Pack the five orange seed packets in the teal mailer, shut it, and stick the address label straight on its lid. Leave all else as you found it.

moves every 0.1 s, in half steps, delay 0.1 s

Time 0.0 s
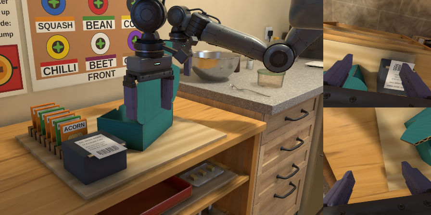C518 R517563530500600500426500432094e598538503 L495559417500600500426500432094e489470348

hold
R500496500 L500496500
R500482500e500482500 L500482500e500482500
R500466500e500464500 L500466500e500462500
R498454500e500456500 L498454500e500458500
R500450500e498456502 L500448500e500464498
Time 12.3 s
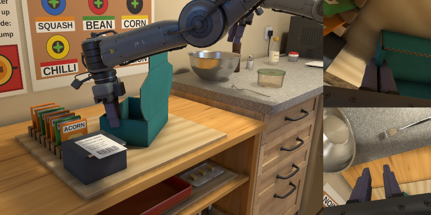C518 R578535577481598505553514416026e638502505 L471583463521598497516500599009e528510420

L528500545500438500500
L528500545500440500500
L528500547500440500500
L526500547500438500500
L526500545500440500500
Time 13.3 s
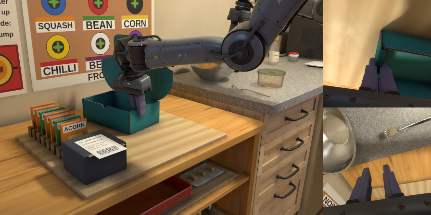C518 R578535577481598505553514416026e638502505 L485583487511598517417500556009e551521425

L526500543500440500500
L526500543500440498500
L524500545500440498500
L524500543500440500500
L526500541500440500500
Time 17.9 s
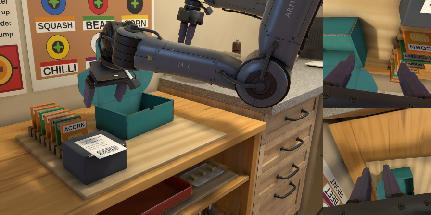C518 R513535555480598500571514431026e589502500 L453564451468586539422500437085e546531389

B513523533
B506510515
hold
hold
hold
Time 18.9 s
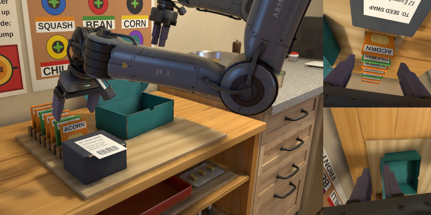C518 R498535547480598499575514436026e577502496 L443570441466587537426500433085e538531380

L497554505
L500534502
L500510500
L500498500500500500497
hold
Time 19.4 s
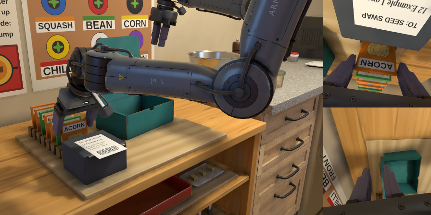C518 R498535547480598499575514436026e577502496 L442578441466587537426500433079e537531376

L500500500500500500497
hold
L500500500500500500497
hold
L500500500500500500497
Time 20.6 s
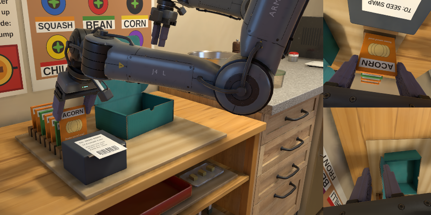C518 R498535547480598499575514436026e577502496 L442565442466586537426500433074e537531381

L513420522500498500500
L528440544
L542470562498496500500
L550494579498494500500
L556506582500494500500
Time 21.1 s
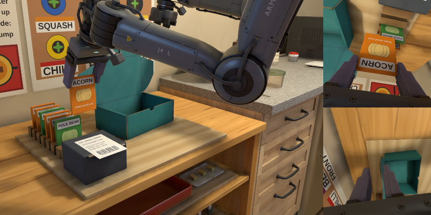C518 R498535547480598499575514436026e577502496 L449549453465587536428499431074e539529392

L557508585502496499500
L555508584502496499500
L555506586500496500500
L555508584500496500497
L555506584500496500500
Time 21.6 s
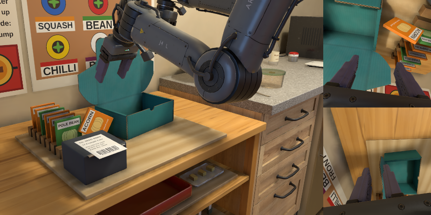C518 R498535547480598499575514436026e577502496 L466551478463587534432500427072e528528385

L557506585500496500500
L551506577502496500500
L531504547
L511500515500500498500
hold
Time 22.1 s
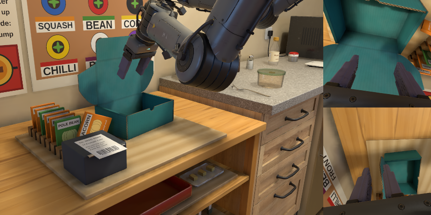C518 R498535547480598499575514436026e577502496 L477552494462587533434500425069e522524391

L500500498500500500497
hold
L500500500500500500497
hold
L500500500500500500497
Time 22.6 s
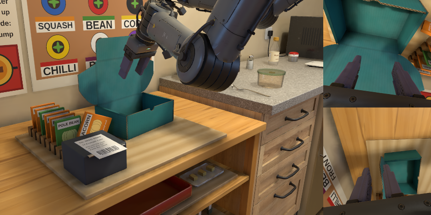C518 R498535547480598499575514436026e577502496 L477552494463587533434500425063e522524391

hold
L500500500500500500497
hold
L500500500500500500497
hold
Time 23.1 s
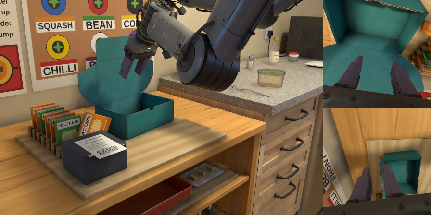C518 R498535547480598499575514436026e577502496 L477552494462587533434500425054e522524391

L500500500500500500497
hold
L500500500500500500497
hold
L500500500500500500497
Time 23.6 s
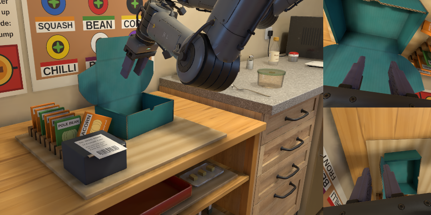C518 R498535547480598499575514436026e577502496 L477552494462587533434500425048e522524391

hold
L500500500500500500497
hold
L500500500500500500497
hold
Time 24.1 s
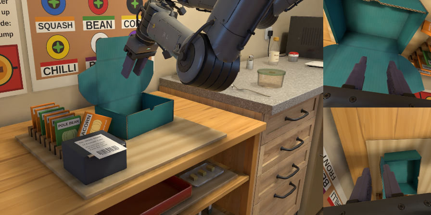C518 R498535547480598499575514436026e577502496 L477552494462587533434500425038e522524391

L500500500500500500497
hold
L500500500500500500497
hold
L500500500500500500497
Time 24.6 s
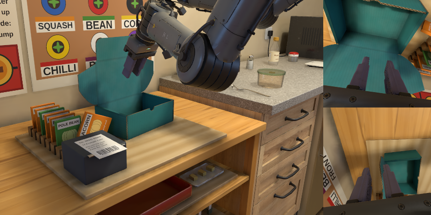C518 R498535547480598499575514436026e577502496 L477552494462587533434500425033e522524391

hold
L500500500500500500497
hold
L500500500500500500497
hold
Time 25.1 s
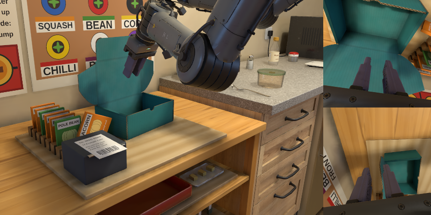C518 R498535547480598499575514436026e577502496 L477552494462587533434500425023e522524391

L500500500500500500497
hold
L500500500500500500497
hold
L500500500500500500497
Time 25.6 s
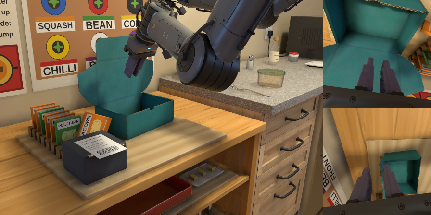C518 R498535547480598499575514436026e577502496 L477552494462587533434500425018e522524391

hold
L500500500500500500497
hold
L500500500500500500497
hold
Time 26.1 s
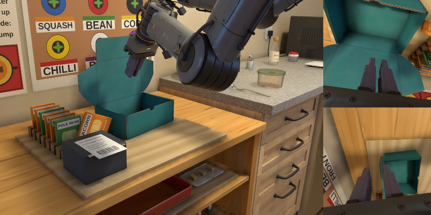C518 R498535547480598499575514436026e577502496 L477552494462587533434500425007e522524391

L500500500500500500497
hold
L494504492500488502530
L482516475501460504500
L470524462505440505500
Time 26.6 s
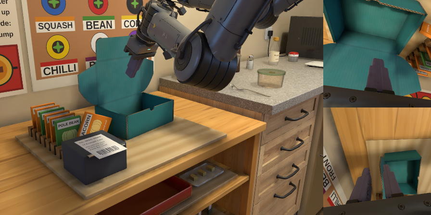C518 R498535547480598499575514436026e577502496 L475554491457586527445499416000e518523389

L470526457504436507500
L472528456502434507500
L472526456502434507500
L474526456502436507500
L476526457500436508500
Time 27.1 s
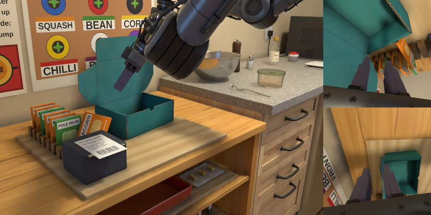C518 R498535547480598499575514436026e577502496 L467561479443582498505501400030e507516390

L478526455498434508500
L478526455498434508500
L480526456498436508500
L480526456498436508500
L486520466499448506500
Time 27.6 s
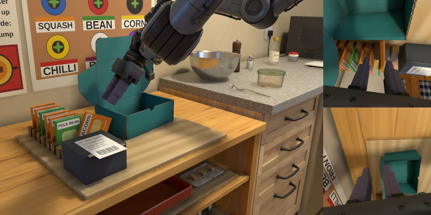C518 R498535547480598499575514436026e577502496 L461569466450577461563502423030e507511402

L494508484500474502500
hold
hold
L488520489500500500497
L476540480
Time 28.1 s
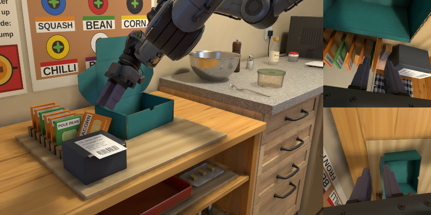C518 R498535547480598499575514436026e577502496 L460570464454577456572503431030e508511405

L475546475500498502500
L477540478501498502497
L484524488
L495508497500502500497
hold
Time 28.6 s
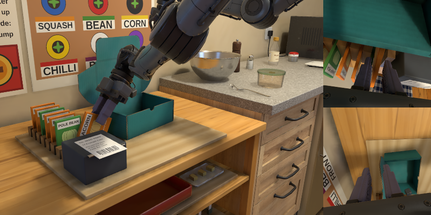C518 R498535547480598499575514436026e577502496 L454580459454576455573504432021e510512404

L500500500500500500497
L500500498
L500498500500500500497
hold
L500500500500500500497
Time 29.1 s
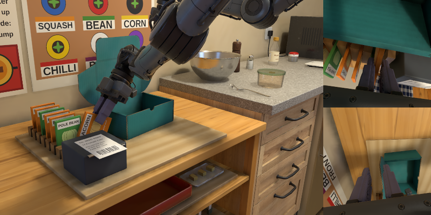C518 R498535547480598499575514436026e577502496 L454580459454576455573503431015e510512404

hold
L500500500502500500497
hold
L500500500500500500497
L500500500
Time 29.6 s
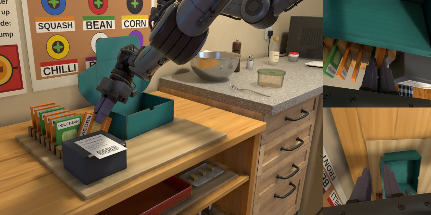C518 R498535547480598499575514436026e577502496 L454580459454577455573504431008e510512404

L500494500
L502464499
L505430497
L506414500499506498500
L510416509495514495500
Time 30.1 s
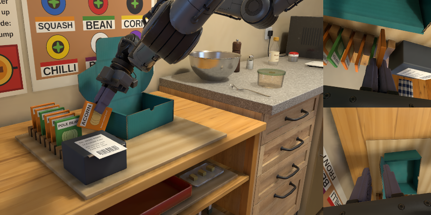C518 R498535547480598499575514436026e577502496 L455569459453577456572504431007e506511400

L514438526486530488500
L518464542482548483500
L520482550481556479500
L520492550479558478500
L521496549479558478500
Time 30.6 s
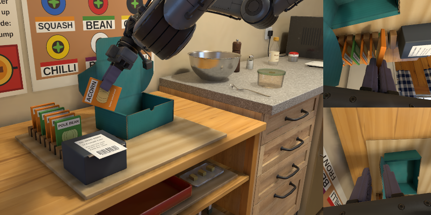C518 R498535547480598499575514436026e577502496 L459557468449578464539484409007e503509399

L523500549481556479500
L525504550481556479500
L527506548481558479500
L526508546481558479500
L526508546481558479500
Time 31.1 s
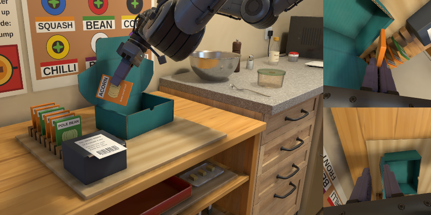C518 R498535547480598499575514436026e577502496 L466558482449583477481463409007e508511404

L527506548481556479500
L526506544482552481500
L516504527490532489500
L504502507497510495500
hold
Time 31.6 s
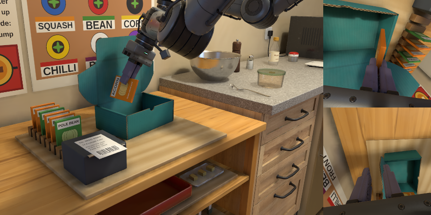C518 R498535547480598499575514436026e577502496 L472559492455588485440458432007e513511411

L500500500500500500500
L500506500
L500536500
L500566498
L500578498
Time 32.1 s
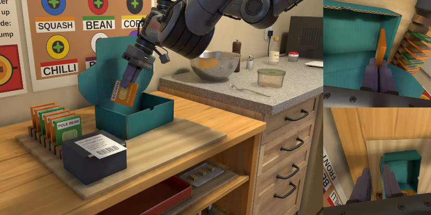C518 R498535547480598499575514436026e577502496 L472567492455588485440458432007e514511411

L500574500
L500558500
L502542500
L500532500
L500526500500500500540
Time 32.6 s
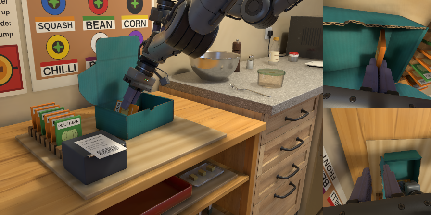C518 R498535547480598499575514436026e577502496 L472582492455588485440458432007e517511414

L500514500500500500540
L500504500500500500540
L500500500502500500540
L500500500500500500540
L500500500500500500540
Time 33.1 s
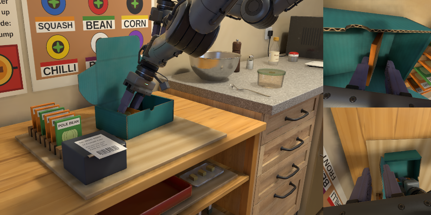C518 R498535547480598499575514436026e577502496 L472584491455588485440458432041e517511415

L500498502500500500538
hold
hold
hold
L500502500
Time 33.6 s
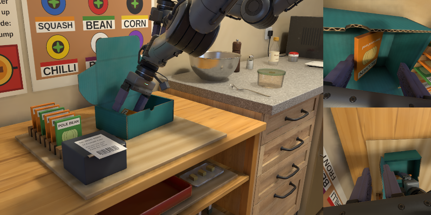C518 R498535547480598499575514436026e577502496 L472584492455588485440458432085e517511415

L503510503
L508518508
L510520511
L509518513
L513512514
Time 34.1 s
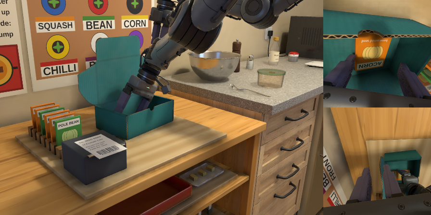C518 R498535547480598499575514436026e577502496 L474588493455588485440458432085e519509418

L515506516
L510504511
hold
hold
hold
L500474500512500493500
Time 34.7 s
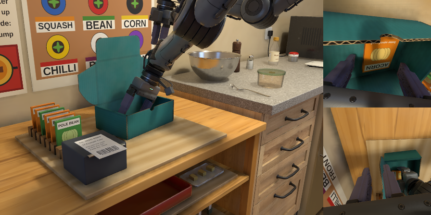C518 R498535547480598499575514436026e577502496 L476590496455588485440458432085e522507423

L500446498522502485500
L496432493527502482500
L499424498530500481500
L499418496532500481500
L499416496532502479500
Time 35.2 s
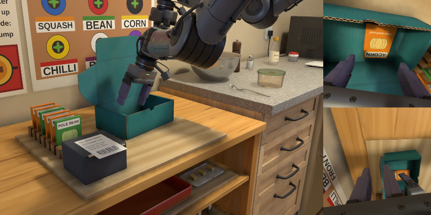C518 R498535547480598499575514436026e577502496 L476575496467594503436480426085e520517407

L497436495524500485500
L497470497512500495500
L499494498502500499500
hold
hold
